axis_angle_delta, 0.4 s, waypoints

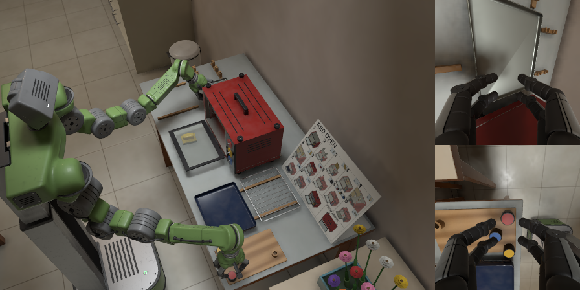R 488 -502 80, 0 0 -100, -100 0 0, 38, tips 19 -27 146, 18 27 147, -18 26 147, -18 -27 146. L 753 395 87, 53 0 -85, 85 0 53, 34, tips 18 25 147, 18 -25 146, -18 -24 146, -18 24 147. Base. Camera 296 -1008 1442, 21 60 -77, 93 -37 -5

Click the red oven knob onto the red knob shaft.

right position: -0.1 -0.4 -5.9; gripper: 3.8; thumb: 0.0 0.1 0.0; index: 0.0 0.1 0.0; middle: 0.0 0.0 0.0; ring: 0.0 0.0 0.0
left position: 0.0 0.0 -0.1; rotation: 0.71 -0.70 -0.05 0.1; gripper: 3.3; thumb: 0.0 0.0 0.0; index: 0.0 0.0 0.0; middle: 0.0 0.0 0.0; ring: 0.0 0.0 0.0
base: 0.0 0.0 0.0
